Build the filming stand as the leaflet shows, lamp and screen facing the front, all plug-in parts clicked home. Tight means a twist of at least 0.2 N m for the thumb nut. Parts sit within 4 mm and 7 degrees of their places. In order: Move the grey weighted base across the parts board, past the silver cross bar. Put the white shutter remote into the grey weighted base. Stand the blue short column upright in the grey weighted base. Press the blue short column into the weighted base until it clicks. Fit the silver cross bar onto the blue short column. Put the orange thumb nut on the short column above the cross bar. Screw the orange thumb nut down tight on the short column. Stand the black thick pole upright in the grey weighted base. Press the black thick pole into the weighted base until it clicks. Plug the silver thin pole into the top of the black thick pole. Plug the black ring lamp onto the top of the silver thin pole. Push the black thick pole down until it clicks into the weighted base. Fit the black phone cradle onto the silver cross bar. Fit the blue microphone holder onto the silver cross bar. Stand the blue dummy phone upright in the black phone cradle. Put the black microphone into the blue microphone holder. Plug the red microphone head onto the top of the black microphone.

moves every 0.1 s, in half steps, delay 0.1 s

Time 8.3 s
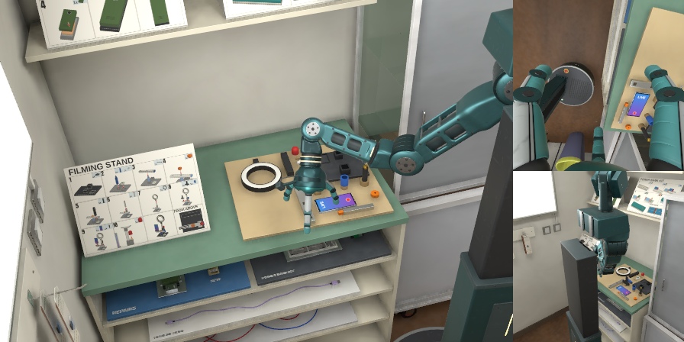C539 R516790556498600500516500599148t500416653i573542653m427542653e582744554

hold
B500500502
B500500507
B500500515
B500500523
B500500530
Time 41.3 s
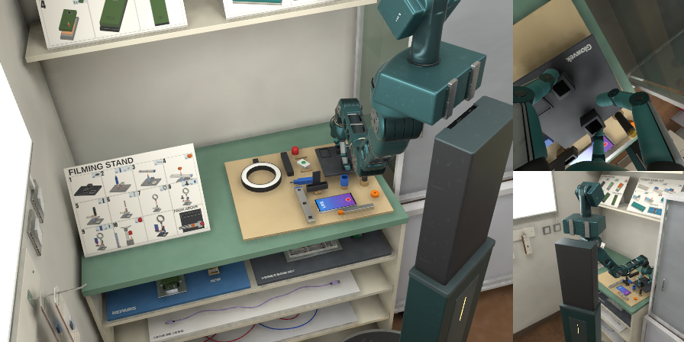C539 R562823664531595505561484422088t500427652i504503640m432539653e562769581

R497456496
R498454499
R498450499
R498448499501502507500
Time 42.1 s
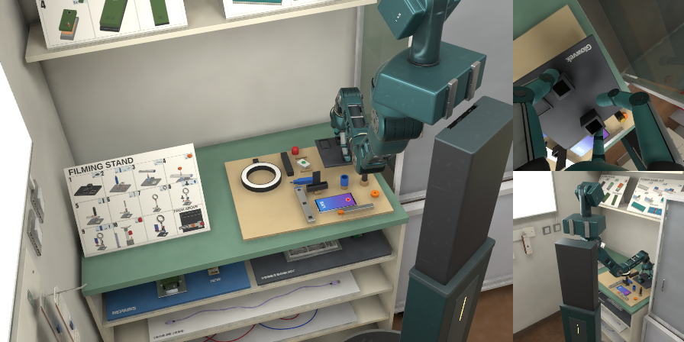C539 R562813664530595505560484422088t500427652i504503640m432539653e562768582

R497450496
R497452496
R499454497
R499456497
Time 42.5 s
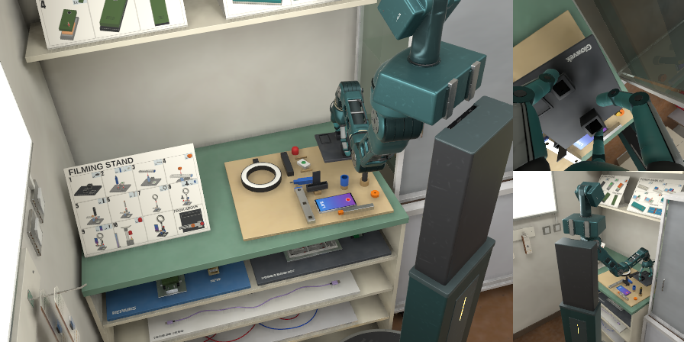C539 R562807664530595504560484422088t500427652i504503640m432539653e562767583

R499460497
R498464499
R497468496
R497470496
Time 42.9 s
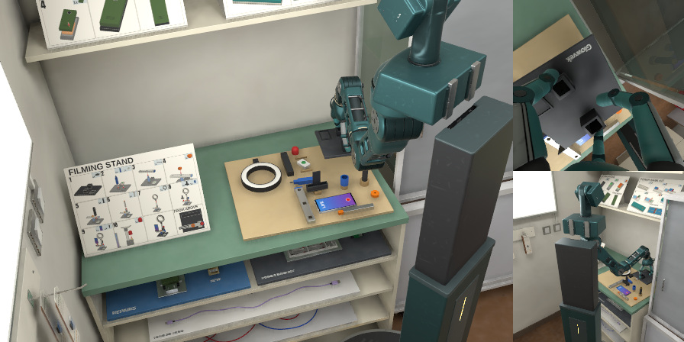C539 R562803664530595504560484422088t500427652i504503640m432539653e562766584

R497472496
hold
hold
hold
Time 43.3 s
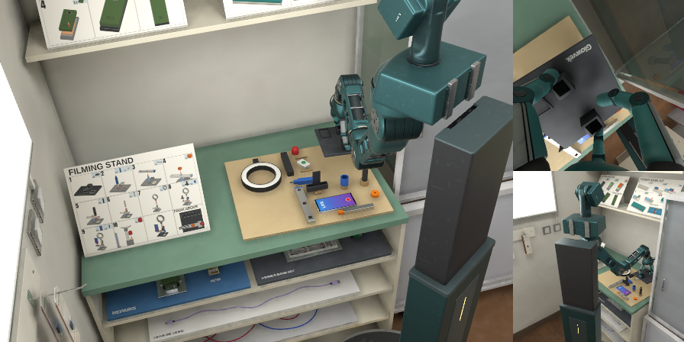C539 R562801664530595505560485422088t500427652i504503640m432539653e561766585

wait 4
R501480494
hold
hold
R498478495
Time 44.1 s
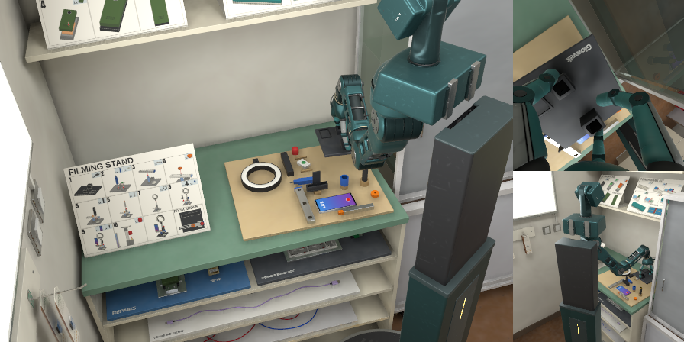C539 R562801664530595505560484422088t500427652i504503640m432539653e562766585

hold
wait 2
R498480495
R496480494502498505500
R495480493
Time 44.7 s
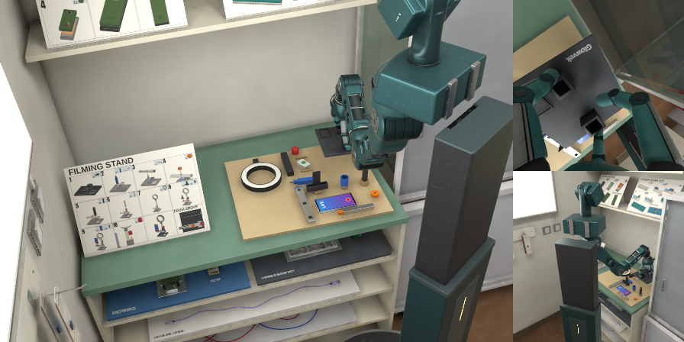C539 R562801664530595505560485422088t500427652i504503640m432539653e562766585

R493480492499496506500
R489480490499494506500
R486480488501492507500
R482480487502490505500
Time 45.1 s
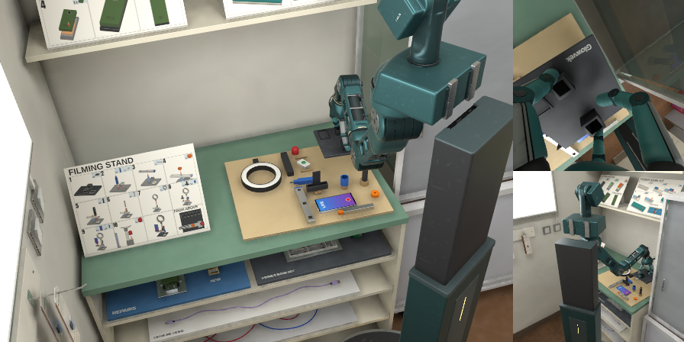C539 R560801663531595505563484424088t500427652i504503640m432539653e561766584

R479480483502488505500
R476480481501484507500
R472480480501482507500
R467480477501480507500
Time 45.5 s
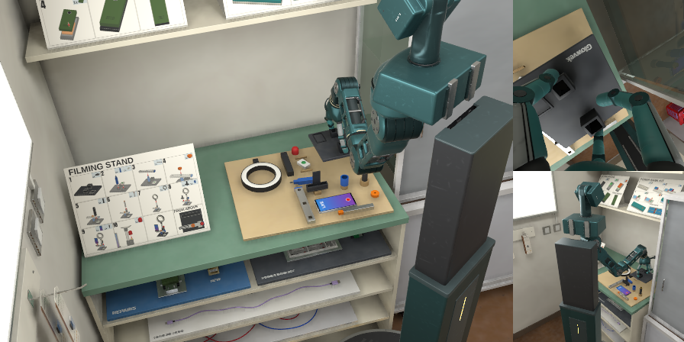C539 R556801660530595509570484431088t500427652i504503640m432539653e560768582

R461480474501478507500
R459480471500476504500
R455480469500472504500
R452480467499470506500
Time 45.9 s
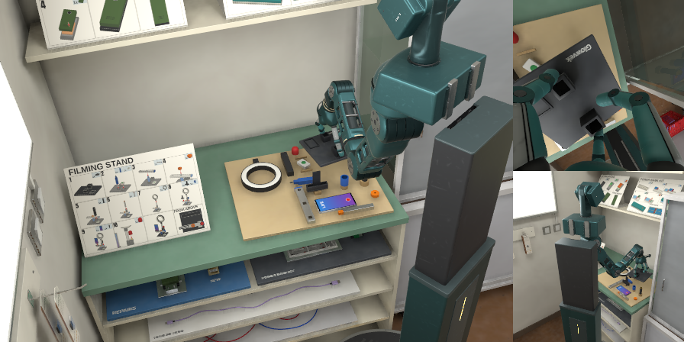C539 R549801656529595514580484443088t500427652i504503640m432539653e558770579

R448480465501468507500
R445480462499466506500
R440480459499464506500
R437480460499464506500
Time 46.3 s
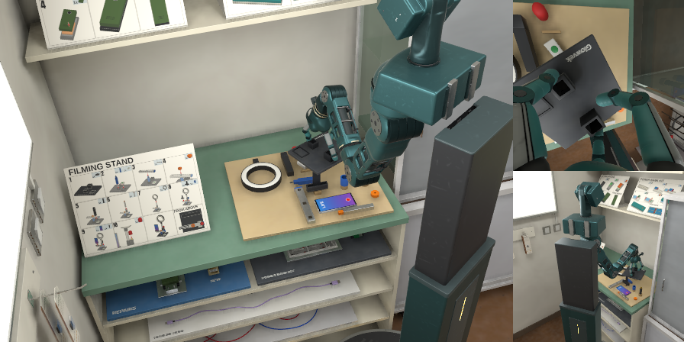C539 R538801650525595521592484463088t500427652i504503640m432539653e556772574

R435482459499462506500
R435482456497462505500
R434482454497460505500
R434482454497460505500
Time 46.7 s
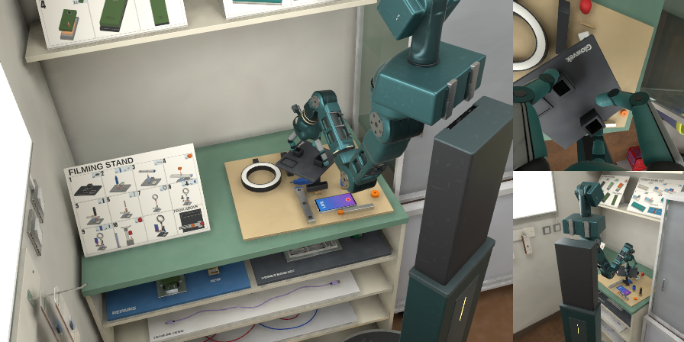C539 R524801642518595527598484489088t500427652i504503640m432539653e553774570

R433480456497460505500
R434482454498460504500
R434482454498462504500
R436484453496464504500
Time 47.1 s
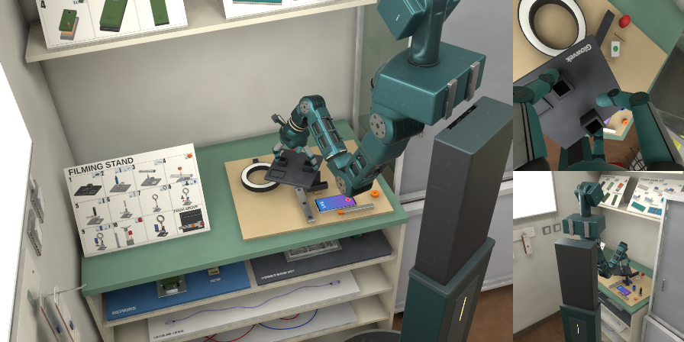C539 R510801634510594533597484518088t500427652i504503640m432539653e549775567

R437482456496464504500
R441484457496464504500
R443486456496466503500
R449488459495470502500
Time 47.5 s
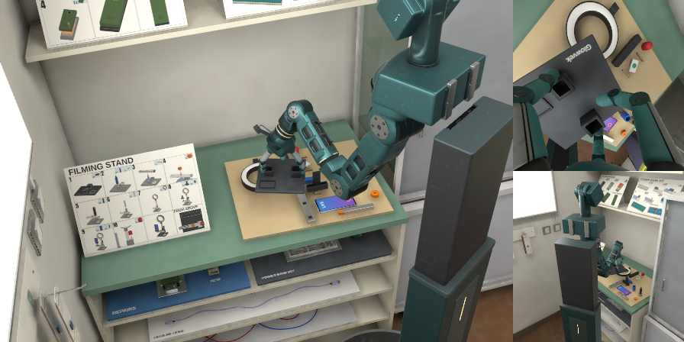C539 R497801626501594534589484542088t500427652i504503640m432539653e545775565

R452488461495472502500
R455490464495472502500
R461492465495474502500
R464494469495478502500
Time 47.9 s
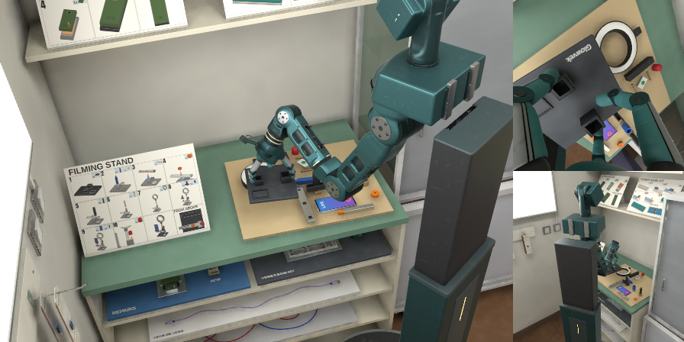C539 R486803619494594534579483559088t500427652i504503640m432539653e542774564

R471496472495482502500
R474500476495484502500
R479502479495486502500
R483502480495488502500
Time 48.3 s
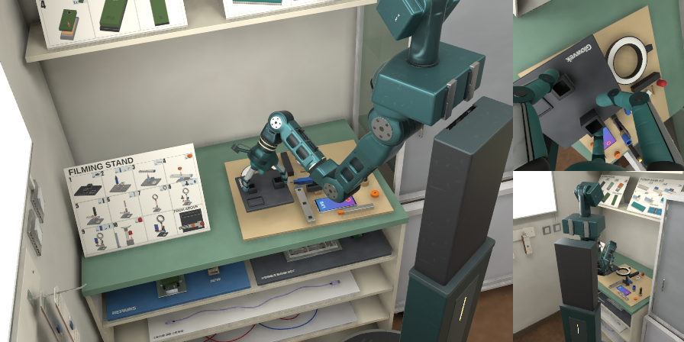C539 R479806615490594533571483569088t500427652i504503640m432539653e540774562

R488502483496492500500
R494506486496494500500
R496508489496494500500
R500508491
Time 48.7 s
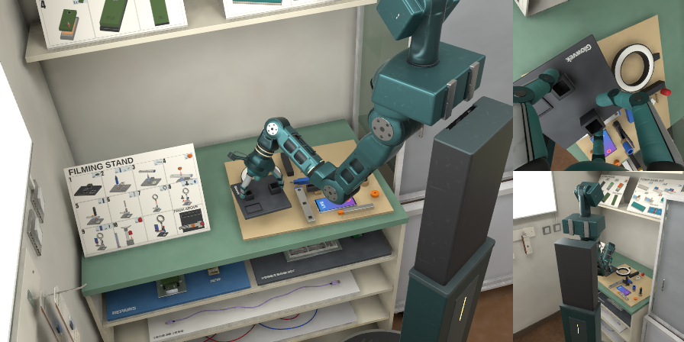C539 R476810613487593533567483573088t500427652i504503640m432539653e539774561

R502508492
R503508495
R504510496
R503508495
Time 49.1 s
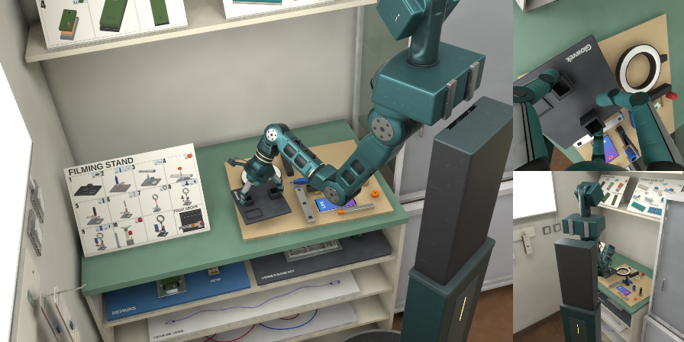C539 R476816612487594533566483573088t500427652i504503640m432539653e540775560

R505508494
R503506495
R504508496
R504506496
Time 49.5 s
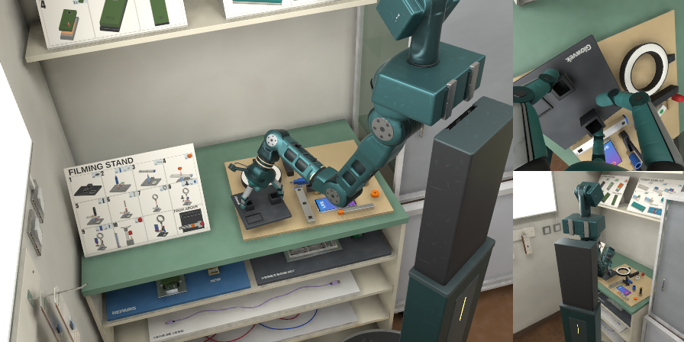C539 R476821612487594533566483573088t500427652i504503640m432539653e541776559

R504506496
R503502495
R504502493
R503498495
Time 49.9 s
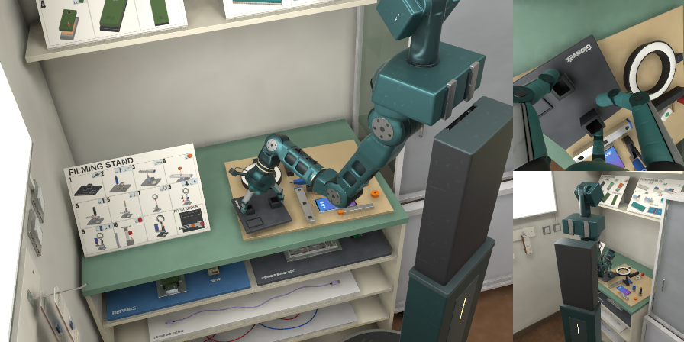C539 R476826612487594533566483573088t500427652i504503640m432539653e541776559

R504498496
R504496496
R504494496
R504492496
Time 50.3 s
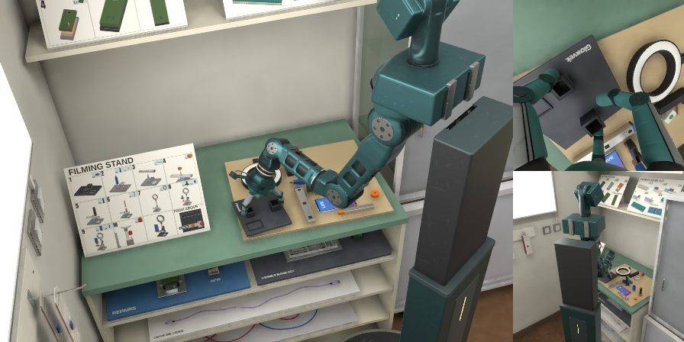C539 R476829612487593533566483573088t500427652i504503640m432539653e541776558

R503488495
R503488495
R503488495492500498500
hold
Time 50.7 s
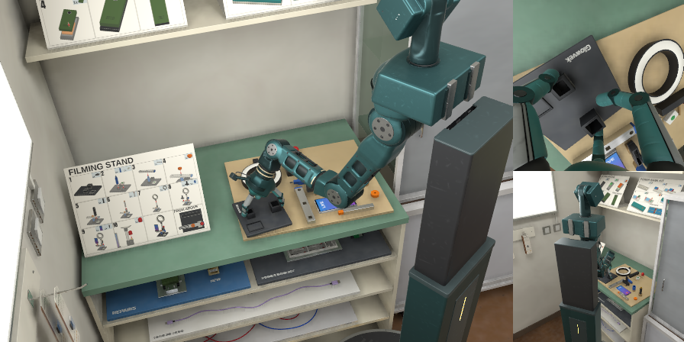C539 R476830612487594533566483573088t500427652i504503640m432539653e541776558

R504488496494500499500
hold
R504488496
R504490496
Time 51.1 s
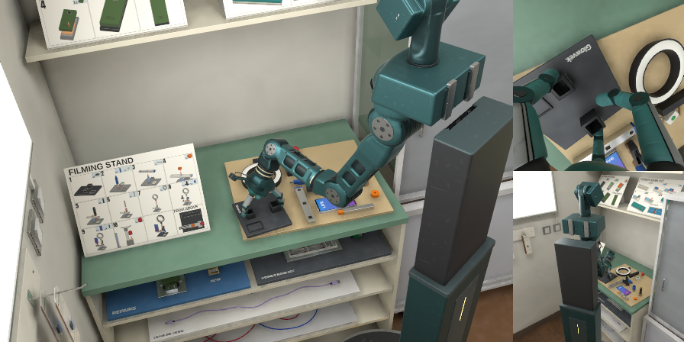C539 R476830612489594532565483574088t500427652i504503640m432539653e541775559

hold
R504492496
R504494496
hold
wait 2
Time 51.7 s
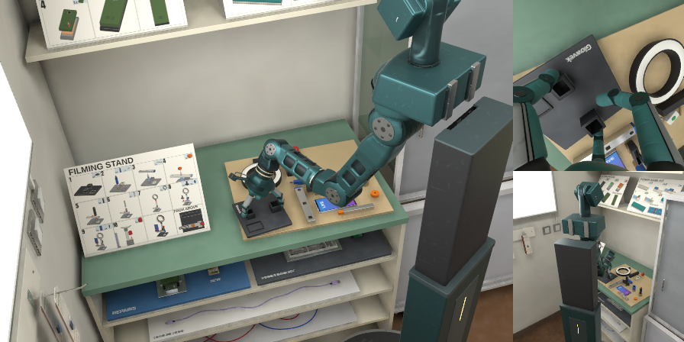C539 R476830612489594532565483574088t500427652i504503640m432539653e540775559

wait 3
R504508497499500497500t500520502m526485504
Rt500501500m500500501
R506506496t500499500i501501500m500500501
Rt500498500i502501500m500500501
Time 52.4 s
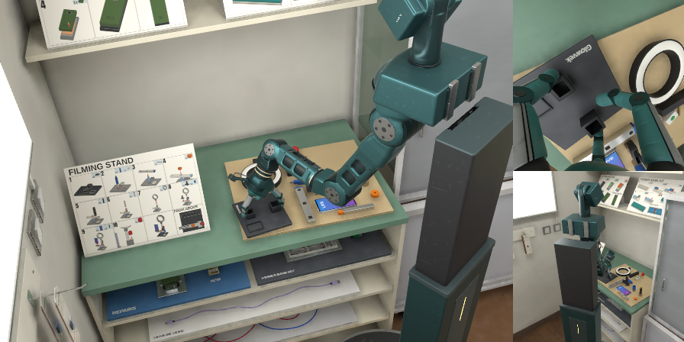C539 R476831612489594532565482574090t500426651i504503640m431540653e539775560

Rt500499500i503502500m500500501
Rt500498500i503502501m499500501
Rt500497500i517510507m499501500
Rt500495501i530517511m499501500
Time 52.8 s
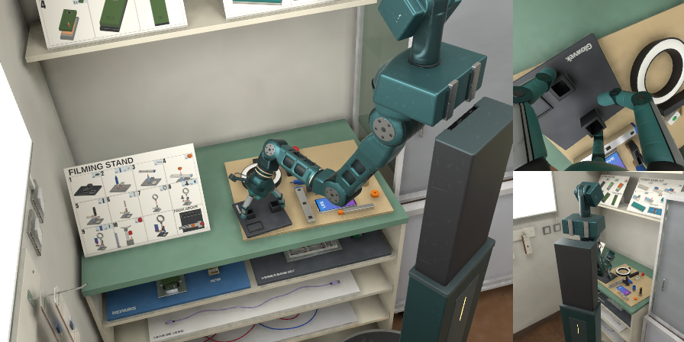C539 R476831612490594531565483574096t500422651i507504640m428541653e540775560

Rt500493501i539523510
Rt500493500i541523505
Rt500497500i534519501
Rt500501501i526515500
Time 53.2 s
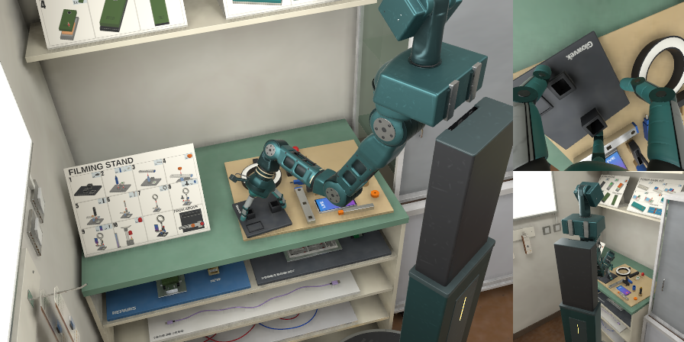C539 R476832612490594531565483574132t500414651i546527653m427542653e540775560

Ri515509499
Rt500502501
Rt500502501
Rt500503501i501501500
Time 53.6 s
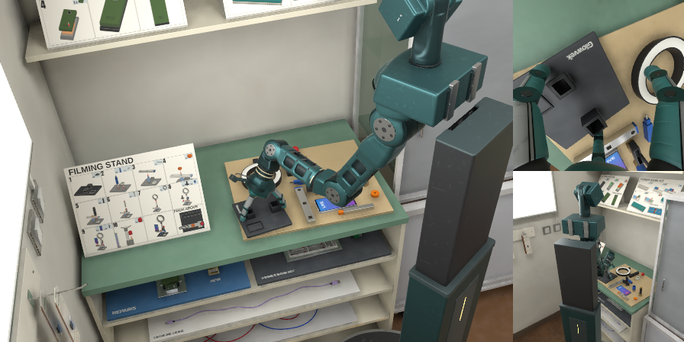C539 R476831612490595531565483574148t500414652i572542652m427542653e540775560

R499500502500500500500
hold
R500498500t500502500
Rt500502500
R500498500t500501500
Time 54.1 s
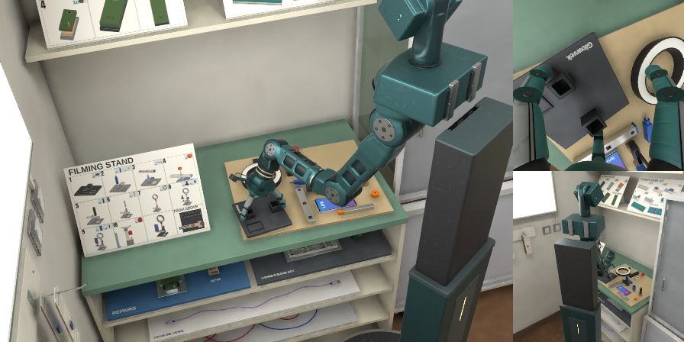C539 R476831612490595531565483574148t500417653i573542652m427542653e540775560

R500498500t500499500
hold
R500498500
R500494500
R500488500
